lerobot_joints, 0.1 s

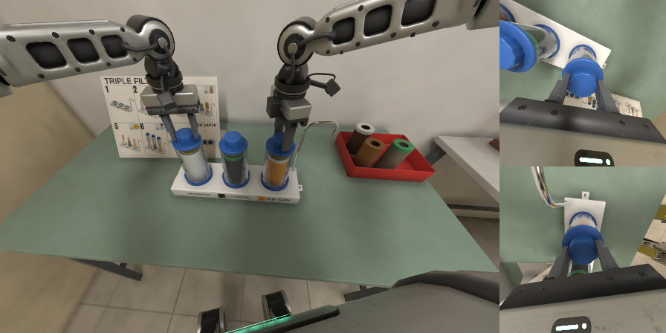R joints 126 35 -128 103 -64 71 142, 438 -172 214, 0 -1 -100, -100 -3 0, 47. L joints 102 19 -100 76 -77 88 -131, 512 79 215, 0 0 -100, 11 99 0, 47. Torso joints 419. Base. Head -12 48. Camera 117 -17 491, 66 -14 -74, -21 -98 0
{"right_j1.pos": 125.7, "right_j2.pos": 35.3, "right_j3.pos": -127.7, "right_j4.pos": 103.3, "right_j5.pos": -64.4, "right_j6.pos": 70.8, "right_j7.pos": 142.1, "right_grip.pos": 43, "left_j1.pos": 102.3, "left_j2.pos": 19.5, "left_j3.pos": -99.7, "left_j4.pos": 75.6, "left_j5.pos": -77.3, "left_j6.pos": 87.8, "left_j7.pos": -131.2, "left_grip.pos": 43, "t1.pos": 419.1, "forward.pos": 0.0, "left.pos": 0.0, "turn_left.pos": 0.0, "pan.pos": -12.0, "tilt.pos": 47.9}

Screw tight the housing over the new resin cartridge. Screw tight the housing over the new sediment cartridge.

{"right_j1.pos": 124.7, "right_j2.pos": 36.4, "right_j3.pos": -126.1, "right_j4.pos": 103.8, "right_j5.pos": -65.4, "right_j6.pos": 71.5, "right_j7.pos": 132.7, "right_grip.pos": 56, "left_j1.pos": 102.6, "left_j2.pos": 19.4, "left_j3.pos": -100.1, "left_j4.pos": 75.6, "left_j5.pos": -77.0, "left_j6.pos": 87.6, "left_j7.pos": -121.6, "left_grip.pos": 56, "t1.pos": 419.1, "forward.pos": 0.1, "left.pos": 0.0, "turn_left.pos": 0.0, "pan.pos": -12.0, "tilt.pos": 47.9}
